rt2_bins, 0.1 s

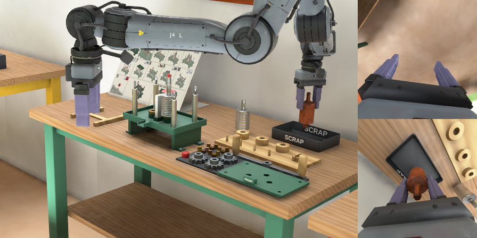R -52 -565 132, 1 0 -100, 92 38 0, 49. L 536 140 281, 0 0 -100, 0 100 0, 94. Camera 230 1414 673, 8 -95 -29, -100 -9 2

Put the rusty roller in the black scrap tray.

0 127 127 123 129 130 128 150 128 128 128 128 128 128 0
